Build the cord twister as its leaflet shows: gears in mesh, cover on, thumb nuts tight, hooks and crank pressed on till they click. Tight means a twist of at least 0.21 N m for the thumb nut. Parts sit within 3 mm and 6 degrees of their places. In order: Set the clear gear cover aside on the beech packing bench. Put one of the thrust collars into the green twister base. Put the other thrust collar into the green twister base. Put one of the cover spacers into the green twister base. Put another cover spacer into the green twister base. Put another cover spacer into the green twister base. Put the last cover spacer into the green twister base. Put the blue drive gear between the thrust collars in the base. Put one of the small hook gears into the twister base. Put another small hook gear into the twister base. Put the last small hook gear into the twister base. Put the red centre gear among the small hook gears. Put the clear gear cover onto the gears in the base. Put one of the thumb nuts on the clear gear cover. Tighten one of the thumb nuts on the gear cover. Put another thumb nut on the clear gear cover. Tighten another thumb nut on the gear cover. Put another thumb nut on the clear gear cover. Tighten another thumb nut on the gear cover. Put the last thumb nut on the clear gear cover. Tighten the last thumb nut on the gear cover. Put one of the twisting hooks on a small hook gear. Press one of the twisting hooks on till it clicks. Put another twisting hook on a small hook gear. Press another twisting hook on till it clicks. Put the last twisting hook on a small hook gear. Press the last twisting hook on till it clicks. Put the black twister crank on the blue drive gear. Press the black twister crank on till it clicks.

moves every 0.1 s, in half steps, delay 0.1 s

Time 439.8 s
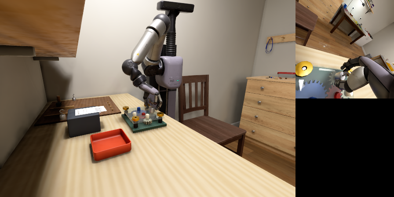C514 R505546401500600500597500475029t513518604i520561605m506560605r491534555e518450442

R501502502
Rt500504500i500497500m500496500
Ri500496500m500495500
Rt500504500i500496500m500495500
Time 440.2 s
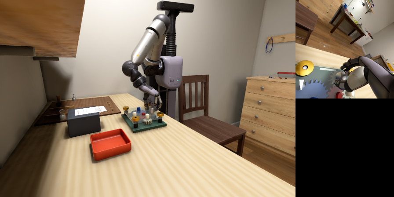C514 R505547401500600500597500475026t513520604i520559605m506558605r491534555e517450441

Rt500504500i500496500m500495500
Ri500496500m499500500
Rt499498500i500496500
Ri500496500m500500499
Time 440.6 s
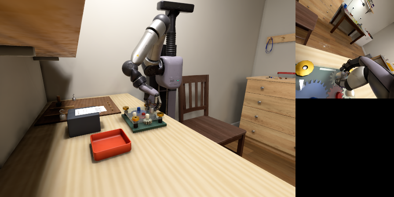C514 R505547401500600500597500475020t513523604i520554605m505556606r491534555e517450441

Ri500496500
Ri500495500
Rt500501500i500498500
Rt501505499i499499499m500498499
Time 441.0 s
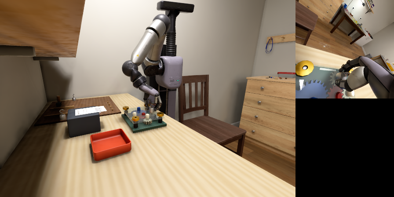C514 R505547401500600500597500475020t512520604i521550606m505556605r491534555e517450441

Rt501510498i499498498m500496499r500500498
Rt500506499i499498499m500498500
R503494501t500505499i499497499m500497499r500500497
R503490501t500505499
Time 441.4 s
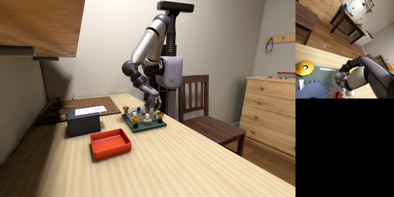C514 R505547401500600500597500475017t513523604i520550605m505556605r491534553e517450441

R501486502t500506499i499496499m500496499r500500498
R501484502r500500498
hold
Rt500507498m500495498r500500498
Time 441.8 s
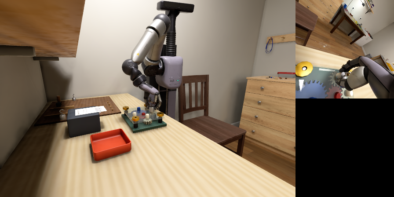C514 R505545401500600500597500475016t513524604i520550605m505556605r491534551e518450442

Rt500508498i500496499m499494498r500501498
Rt500509498i500495499r500501498
hold
Rt500510497i499494498m500492497r500501499
Rt500505499i499498499m500496499
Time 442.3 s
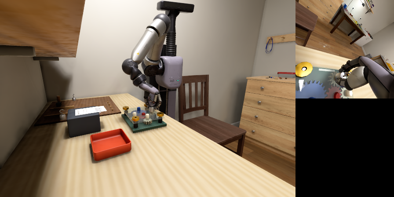C514 R505545401500600500597500475015t513524604i520549605m505555605r491535548e518449442

R501500502t500499500i500501500m500501500r500500501
R501502502t500498500i500502500m500502500r500499501
R501504502t500497500i500503500m500503500
R503494501t500497500i500504500m500504500
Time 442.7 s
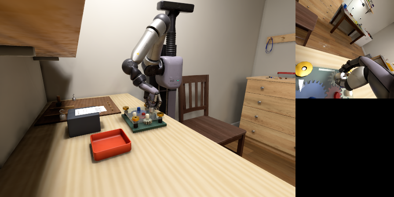C514 R505545401500600500597500475019t513522604i520550605m505557606r491535549e518449442

R503472501t500497500i500506500
R501438502i500507500m500501500r500500502
R499402503t500499500
R490388503500506500500t500496500i500507500m500503499r500499504
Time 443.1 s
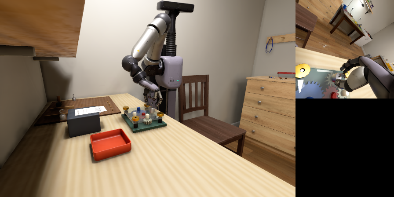C514 R505539401500600500597500475027t513519604i520557605m505560606r491534550e519448444

R475396504500516500500t500496500r500499504
R454428507500528500500r500500504
R434464509500538500500
R419494510500544500500
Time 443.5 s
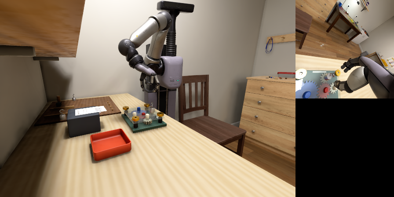C514 R500524401500600500594500465035t512516604i520563605m505563605r491534554e521443452

R412510509500548500500e459494492
R410518510500550500500
R410520510500552500500
R408520511501552502500
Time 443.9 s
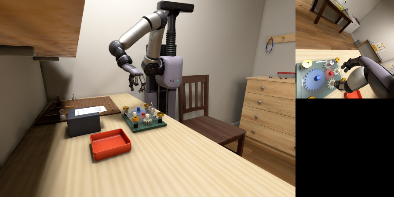C514 R486526403500600500581500441035t512516604i520563605m505563605r491534555e515442452

R410518510501552502500
R410518510501550502500
R410518510500550500500
R408518511498550501500
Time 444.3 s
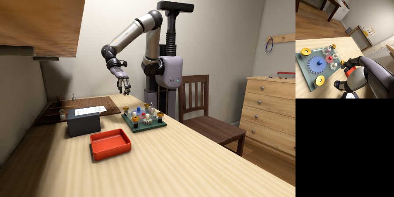C514 R471529404500600500561500421035t512516604i520563605m505563605r491534555e509443449

R408520511498552501500
R408518511499552503500
R409518509501552502500e456512485
R409518509501550502500e456514485
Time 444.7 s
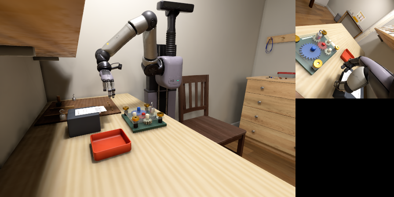C514 R455532406500600500535500406035t512516604i520563605m505563605r491534555e502445446

R410520510500550500500
R410520510500550500500
R410518510500552500500
R410518510499552503500
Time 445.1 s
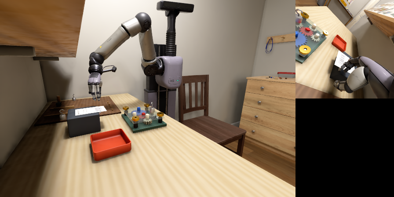C514 R440536407501600500507500400035t512516604i520563605m505563605r491534555e494447444

R410518510499552503500
R410518510499550503500
R410518510500550500500
R412518509500548500500
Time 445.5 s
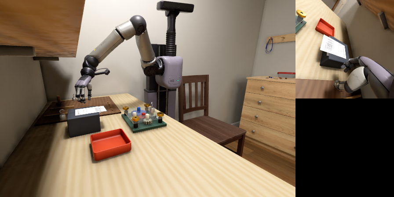C514 R425539409500600500478500402035t512516604i520563605m505563605r491534555e488451440

R418516508500546500500
R434518509501538502500
R457522505499526503500
R477520503499514503500
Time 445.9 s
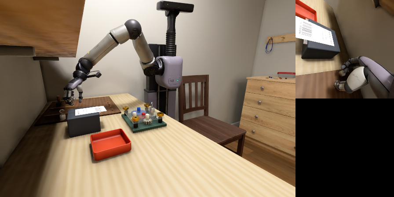C514 R412542410501600500455501411035t512516604i520563605m505563605r491534555e482457437

hold
R498506501
hold
hold
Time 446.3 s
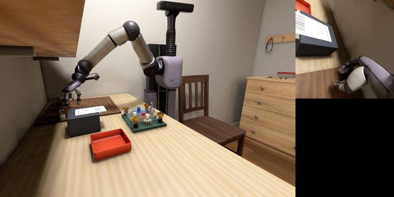C514 R410545410500600500452500413035t512516604i520563605m505563605r491534555e480458436

hold
hold
Re509516484
Re522536461
Re531556444
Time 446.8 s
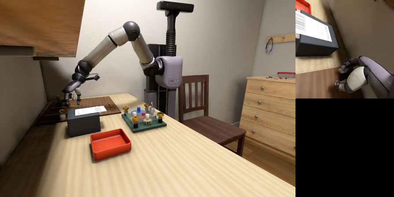C514 R410545410500600500451500413035t512516604i520563605m505563605r491534555e480459436

R502498499500500500500e533568439
Re532576442
Re528582446
Re526586452
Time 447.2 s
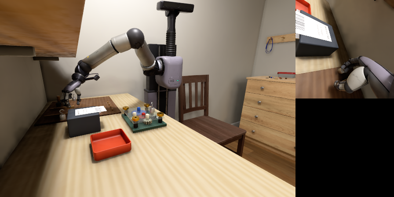C514 R410545410500600500451500413035t512516604i520563605m505563605r491534555e485469427

Re523590458
Re515594465
Re512596471
Re506576481
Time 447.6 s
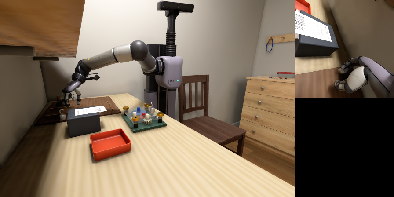C514 R410545410500600500451500413035t512516604i520563605m505563605r491534555e490483419

hold
hold
hold
hold
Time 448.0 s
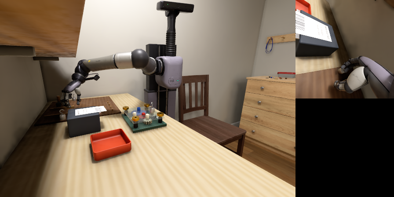C514 R410545410500600500451500413035t512516604i520563605m505563605r491534555e491492417

R508484498
R514474492
R527476478
R532488467
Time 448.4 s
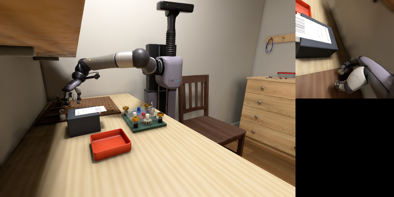C514 R411542409500600500451500413035t512516604i520563605m505563605r491534555e492492417

R507502455
R473512451
R440514460
R426514477
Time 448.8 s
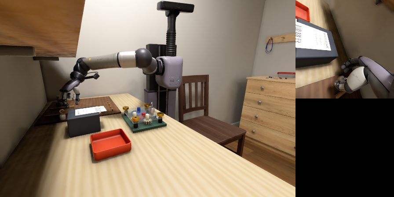C514 R411543402500600500451500413035t512516604i520563605m505563605r491534555e494492416

R437506498
R458500514
R477498517
hold
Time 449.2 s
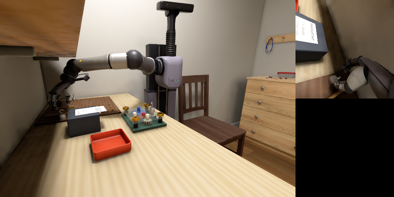C514 R401544401500600500451500413035t512516604i520563605m505563605r491534555e484493418

R496500505
hold
hold
hold
R503510501
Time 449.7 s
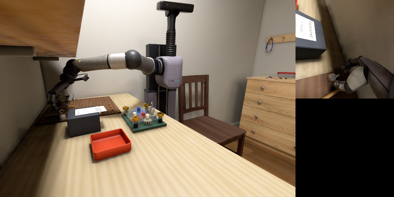C514 R400544402500600500451500413035t512516604i520563605m505563605r491534555e483493419

R502526499e499518498
R502542499e496526497
R502552499t500502500i500498500m500498500
R500550500t500505500i499498500m500499500
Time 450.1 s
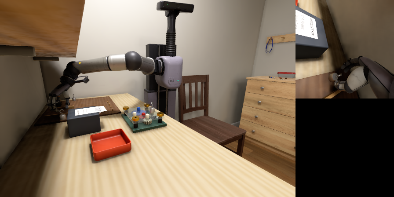C514 R400548402500600500451500413035t512516604i520563605m505563605r491534555e482495418

R500542500t500502500i500498500m500498500
R501526502t500505499i500498500m500498500
Rt500499500i500499500m500499500
hold
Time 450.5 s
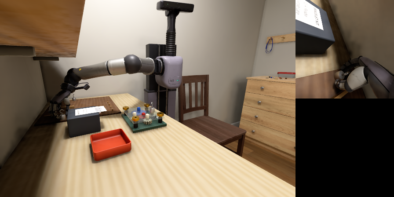C514 R400555402500600500451500413029t513519604i520561605m505561605r491534555e482498418

R503500501t500502500i500497500m500497500
Rt500504500i500496500m500496500
Ri500496500
Rt500503500i500496500m501496500
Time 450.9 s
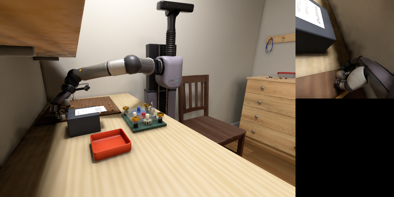C514 R400556402500600500451500413025t513521604i520558605m505558605r491534555e482499418

Rt500503500i500496500m501496500
Rt500501500i500495500m500496500
Rt500502500i500499500m499500500
Rt501509498i499497499m499497499r500500499
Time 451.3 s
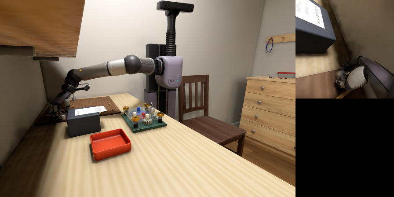C514 R400556402500600500451500413019t513522604i520554605m506555605r491534555e482499418

Rt502516495i499495498m500495498r500500497
Rt502517494i499493497m500494497
Rt501516495i499491497m500492497r500500498
Rr500500498
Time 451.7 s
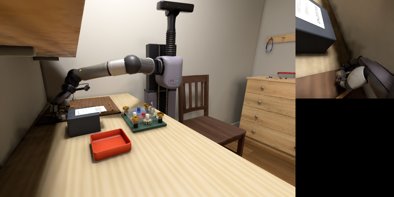C514 R400556402500600500451500413017t513525604i520555605m505555605r491534553e482499418

Rr500500498
Rr500500498
hold
Rr500501498
hold
R501490502
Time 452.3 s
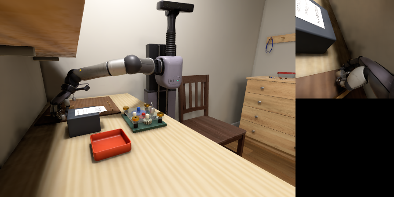C514 R400556402500600500451500413017t513525604i520554605m505555605r491535549e482499418

R501474502r500501498
R504466503500498500500
R510466506500494500500
R519474515500486500500
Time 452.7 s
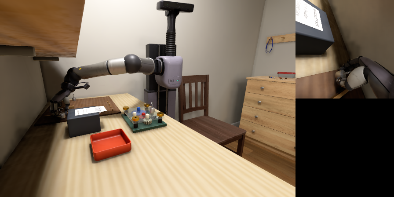C514 R400553402500600500452500412017t513525604i520554605m505555605r491536547e482497418

R533482523500474500500
R546484530500464500500
R560484531500456500500
R571482530500452500500
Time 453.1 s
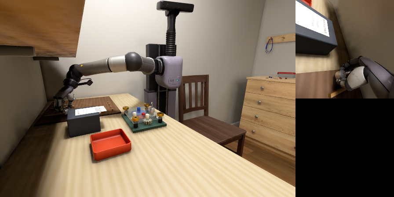C514 R405550405500600500462500407017t513525604i520554605m505555605r491536547e483495418

R578478526500450500500
R585476522500450500500
R588474520500450500500e539494492
R589474517502450499500e538484495
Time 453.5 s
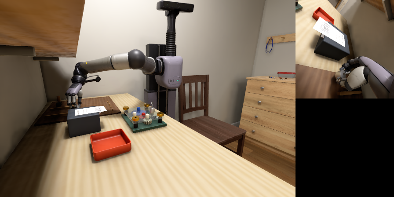C514 R416547409499600500489500401017t513525604i520554605m505555605r491536547e488493417

R589476517502450499500e535464501
R589474517501450497500e534440509
R590474519501450497500e538424516
R590474519499450498500e541418521
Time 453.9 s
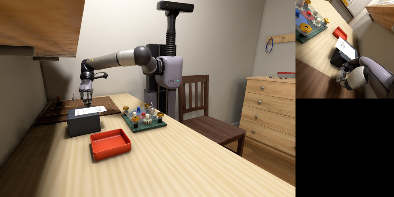C514 R431543412499600500517500401017t513525604i520554605m505555605r491536547e494488417

R590474519500450500500e540416528
R590474519500448500500e541418533
R590474519502448499500e545428532
R590474519502448499500e545434537
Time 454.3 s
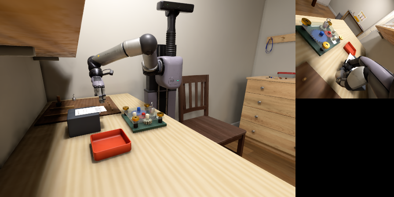C514 R445539415499600499544500410017t513525604i520554605m505555605r491536547e501474421

R589474517502450499500e550446534
R595474507502450499500
R602476487502452499500
R609480461500456500500
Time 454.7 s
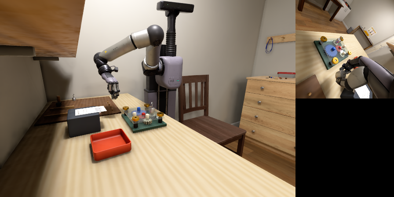C514 R460535417500600500567500426017t513525604i520554605m505555605r491536547e510465426

R610488434500464500500e583492528
R608492414500472500500e572490532
R605494404500476500500
R603496401500478500500
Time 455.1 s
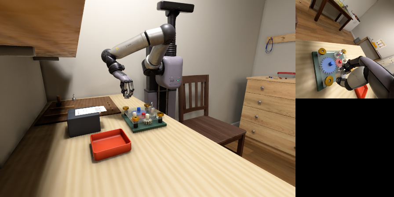C514 R477533408500600500582500443017t513525604i520554605m505555605r491536547e524463431

R603498401499478498500
R593516411499482498500e524508507
R574540430499486498500e510510497
R549552455
